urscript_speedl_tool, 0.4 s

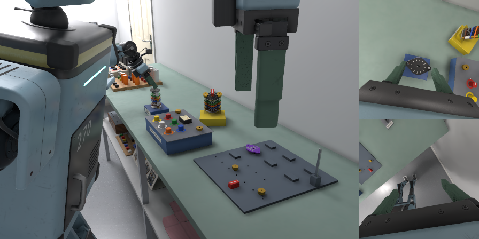R 78 106 326, 0 100 0, -2 0 -100, 110. L -149 389 1434, 47 86 19, 39 -1 -92, 67. Base. Camera 547, -2 37 93, 100 4 0

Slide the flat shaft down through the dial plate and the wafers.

speedl(in_tool([0.000, 0.000, 0.000, 0.00, 0.00, 0.00]), a=5) # right
rq_move(0) # right
speedl(in_tool([0.043, 0.155, -0.033, 0.00, -0.05, 0.00]), a=5) # left
rq_move(205) # left
set_base([0.000, 0.000, 0.000])
